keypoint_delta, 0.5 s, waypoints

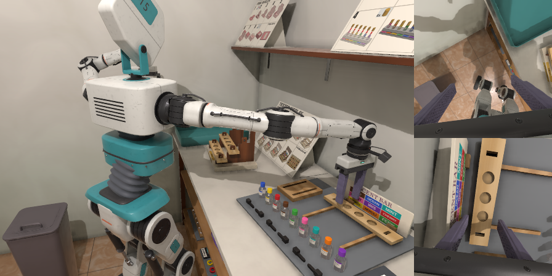R 502 539 788, 0 100 0, -93 0 -37, 68. L -328 292 1369, 0 100 0, 100 0 -8, 128. Base. Camera 1407, 0 36 93, 100 1 0

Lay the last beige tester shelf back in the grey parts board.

R501538502502500499502501499 L500499500 B500500500
